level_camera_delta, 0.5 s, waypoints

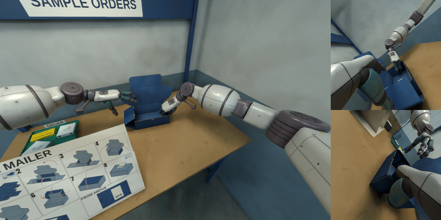R 13 541 592, -10 94 32, -96 -1 -28, 3, tips 22 48 153, 28 72 154, 6 72 153. L -246 418 528, 39 88 28, -82 47 -32, 119, tips 21 14 152, 30 -130 154, 6 -130 154. Base. Head 3 40. Camera 566, 0 64 77, 100 0 0

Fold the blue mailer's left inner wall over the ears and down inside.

R500503500500500500497t503528488i501481492m501491496 L498539503501501498476t500485501i500515501m500516500 B500500500
